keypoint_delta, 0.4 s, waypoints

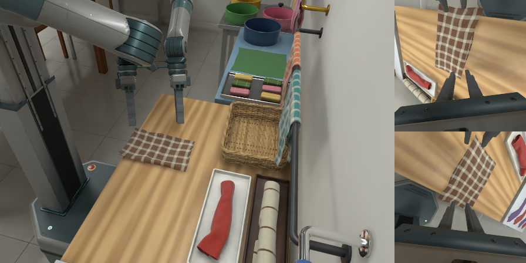R -216 724 855, 8 85 -51, 16 -52 -84, 30. L -43 724 873, 7 85 -51, -15 52 84, 30. Base. Camera 1616, 2 67 75, 100 -3 0

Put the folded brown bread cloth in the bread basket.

R474496465524504515551500515 L451496505525502511549503519 B500499500
